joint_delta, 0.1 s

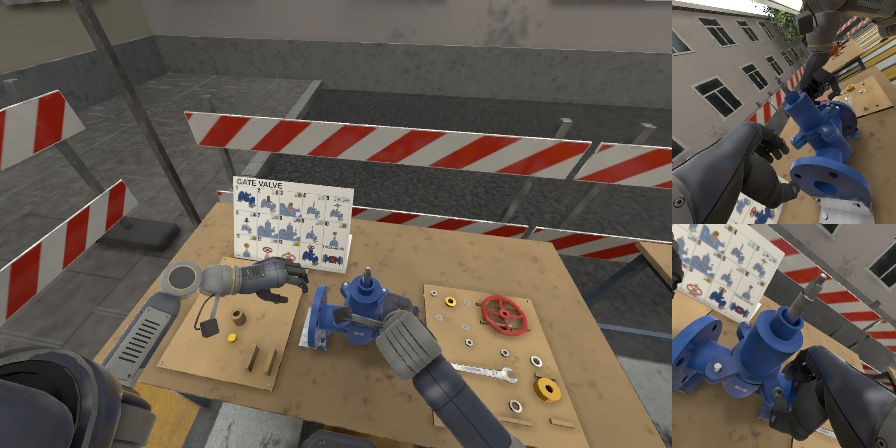R joints 40 16 -88 120 -14 -97 57, 379 -49 914, 1 7 -100, 99 -15 0, 14, tips 18 27 106, 17 68 108, 6 44 72, -10 40 63, -22 39 56. L joints 97 38 -95 106 93 -64 -63, 410 167 943, 22 -40 -89, -44 78 -46, 40, tips 15 -19 124, 21 -74 125, 4 -74 125, -12 -75 122, -28 -77 109. Torso joints 626. Base. Camera 112 15 1490, 70 12 -70, 17 -99 0

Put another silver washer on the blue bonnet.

R464513534509510479502499t500500500i500500500m500500502r500500502l500500501 L500500500500500500500501t500500499i500500500m500500500r500500500l500500500 B500500500
